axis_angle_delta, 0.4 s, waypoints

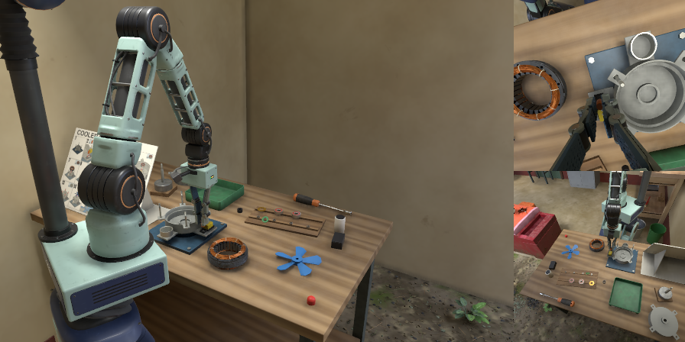R 330 180 89, 0 0 -100, -41 91 0, 11. Base. Camera -184 -870 742, 52 76 -39, 82 -57 0

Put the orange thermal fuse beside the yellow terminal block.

position: 0.0 0.0 -1.0; gripper: 0.8
base: 0.0 0.0 0.0
